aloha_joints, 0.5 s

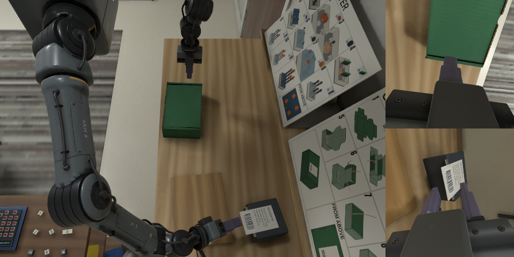R joints 37 75 -103 73 40 20 -1, 461 -537 887, 83 35 -44, 44 9 89, 36. L joints 70 28 -97 117 -73 -22 82, 324 49 941, -1 -17 -99, -100 5 0, 0. Torso joints 527. Base. Camera 316 -733 1831, 2 51 -86, 100 -1 1
[1.225, 0.497, -1.690, 2.047, -1.274, -0.378, 1.424, 0.00, 0.638, 1.309, -1.803, 1.271, 0.695, 0.356, -0.020, 0.39, 0.527, 0.000, 0.000, 0.000]

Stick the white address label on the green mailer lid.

[1.224, 0.497, -1.690, 2.047, -1.273, -0.378, 1.423, 0.00, 0.474, 1.032, -1.683, 0.869, 0.973, 0.422, 0.122, 0.39, 0.527, 0.000, 0.000, 0.000]
